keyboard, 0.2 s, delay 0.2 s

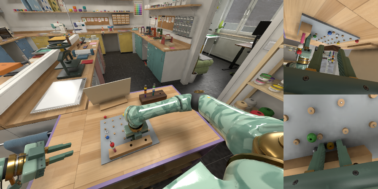R -28 531 244, 0 100 0, 94 0 33, 25. L -312 440 153, 63 57 53, -64 0 77, 30. Base. Head -25 41. Camera 552, 0 65 76, 100 0 0

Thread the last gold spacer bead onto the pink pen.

R> x25
